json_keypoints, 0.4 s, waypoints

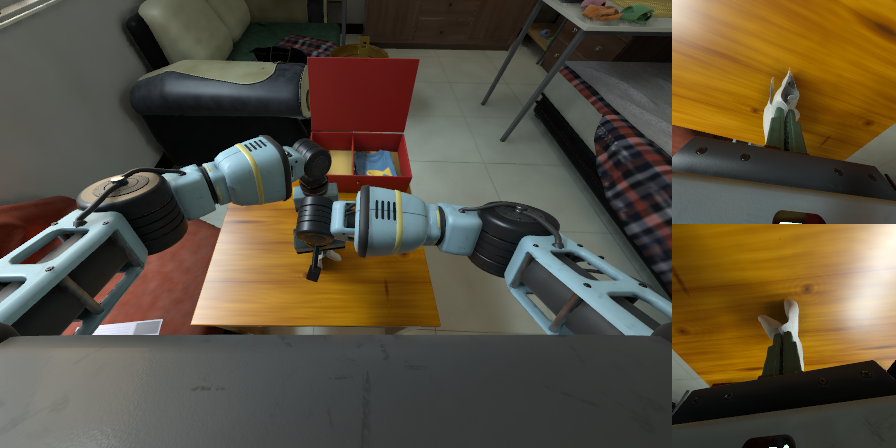R 464 37 673, 18 1 -98, -13 99 -1, 2. L 551 46 672, -17 -4 -99, 13 -99 2, 3. Base. Head 0 58. Camera 207 0 1218, 53 0 -85, 0 -100 0
{"right": {"points": [442.3, 35.9, 791.4, 465.7, 26.5, 673.5, 462.8, 48.1, 673.3]}, "left": {"points": [571.4, 51.1, 790.1, 552.8, 34.9, 672.1, 550.0, 57.4, 671.7]}, "base": [0.0, 0.0, 0.000], "head": [-0.001, 1.014]}

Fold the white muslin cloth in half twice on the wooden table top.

{"right": {"points": [457.0, 12.5, 800.2, 486.7, 2.6, 683.8, 479.5, 23.5, 682.3]}, "left": {"points": [581.0, 58.0, 800.7, 570.1, 33.6, 683.2, 563.3, 53.9, 681.6]}, "base": [-0.1, 0.1, 0.000]}
